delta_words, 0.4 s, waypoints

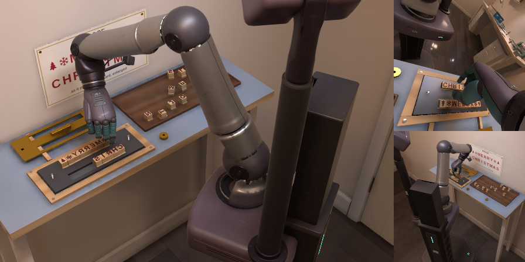R -214 939 1038, 0 100 -1, 33 -1 -94, 13, tips 15 27 124, 15 67 125, 6 43 74, -10 40 66, -22 39 60. Base. Camera 1013, 1 66 75, 100 -2 0

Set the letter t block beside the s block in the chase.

R right 80 up 1 away 100 cw 44 close 1t500500500i500500500m500500500r500500499l500500500 B500500500
